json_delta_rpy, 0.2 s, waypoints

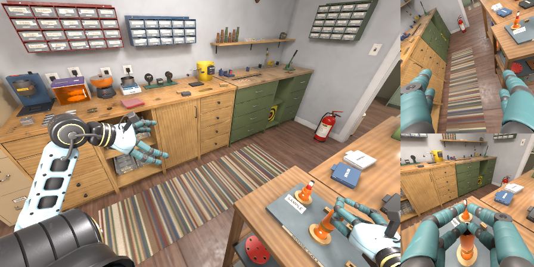R 546 -117 1038, 85 43 -30, 45 -89 0, 1, tips 19 -10 130, 19 7 129, -19 8 130, -19 -7 130. L 368 412 1133, 81 -20 -55, -44 -83 -35, 112, tips 19 66 131, 19 -66 131, -19 -66 131, -19 66 131. Base. Camera 123 53 1446, 67 49 -57, 59 -81 0

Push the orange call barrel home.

{"right": {"position": {"x": 1.1, "y": 0.0, "z": -10.3}, "rotation": {"roll": -0.1, "pitch": 0.2, "yaw": 0.0}, "grip": 0.06, "thumb": {"thumb_x": 0.0, "thumb_y": -1.7, "thumb_z": 0.9}, "index": {"index_x": 0.0, "index_y": 4.9, "index_z": 1.1}, "middle": {"middle_x": 0.0, "middle_y": 3.5, "middle_z": 1.2}, "ring": {"ring_x": 0.0, "ring_y": -4.4, "ring_z": 1.2}}, "left": {"position": {"x": -0.5, "y": 0.2, "z": 0.1}, "rotation": {"roll": 0.1, "pitch": -0.1, "yaw": 0.0}}}
